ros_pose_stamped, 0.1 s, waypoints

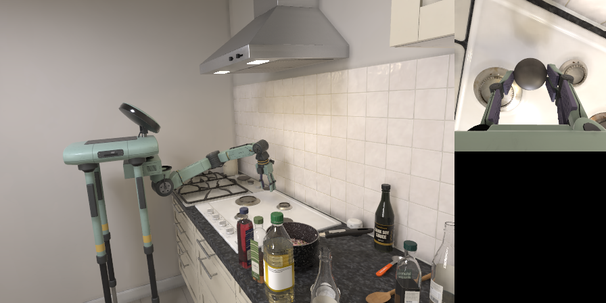R 797 -244 1006, 18 9 -98, 43 -90 0, 60. Base. Camera 98 -1693 1524, 30 94 -18, 95 -32 -6
pose: {position: {x: 0.7967, y: -0.2437, z: 1.0064}, orientation: {x: -0.971, y: -0.220, z: -0.096, w: 0.022}}
gripper: {position: 0.0603}
base: {forward: 0.0000, left: 0.0000, turn_left: 0.000}

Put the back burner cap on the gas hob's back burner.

pose: {position: {x: 0.7920, y: -0.3204, z: 1.0063}, orientation: {x: -0.966, y: -0.240, z: -0.097, w: 0.023}}
gripper: {position: 0.0546}
base: {forward: 0.0004, left: -0.0005, turn_left: -0.001}
